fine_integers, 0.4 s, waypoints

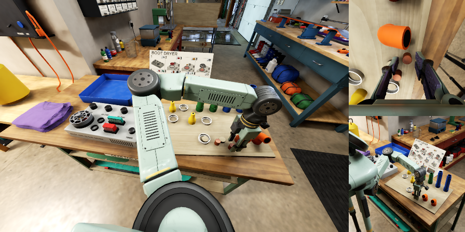R 550 -209 54, 0 0 -100, -97 -23 0, 41. Base. Camera 236 13 519, 69 11 -72, 16 -99 0
54965,-20945,5426,-24598,19505,25,4094,0,0,0

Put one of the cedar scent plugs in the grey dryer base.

54965,-20945,4426,-24522,19594,66,4096,19,-44,2
